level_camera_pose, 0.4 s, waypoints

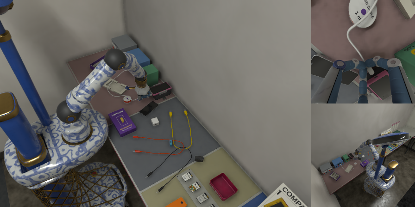R -83 1147 1134, 1 97 24, 48 -21 85, 1, tips 0 0 133, 11 7 133, -10 6 132. Base. Camera 1180, 0 73 69, 100 0 0
R479787534501597524548479585001t500500500i500500500m500500500 B500500500

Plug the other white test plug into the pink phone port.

R480787534502597524548478585000t500506495i490494494m507496495
